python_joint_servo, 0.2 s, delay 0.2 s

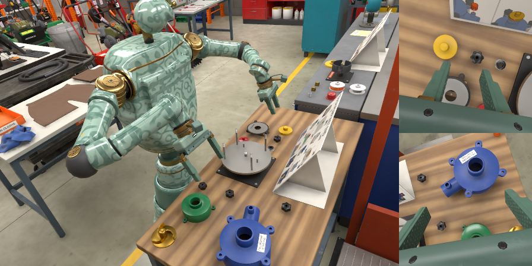R joints 68 62 -58 131 -160 112 29, 458 -270 1143, 54 -4 -84, -7 -100 0, 110. L joints 51 62 -58 122 -162 107 20, 436 309 1021, 32 10 -94, 3 -99 -10, 44. Torso joints 426. Base. Camera 864 -778 1717, -53 63 -57, 82 56 -13
right.servo_j([1.186, 1.074, -1.015, 2.284, -2.800, 1.949, 0.498])
right.gripper.move(0.110)
left.servo_j([0.895, 1.075, -1.008, 2.128, -2.827, 1.874, 0.355])
left.gripper.move(0.044)
torso.move(0.426)
base.move(0.000, 0.000, 0.000)

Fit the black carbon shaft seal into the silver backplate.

right.servo_j([1.185, 1.074, -1.015, 2.285, -2.799, 1.947, 0.499])
left.servo_j([1.002, 0.797, -1.221, 1.754, -2.640, 1.800, 0.064])
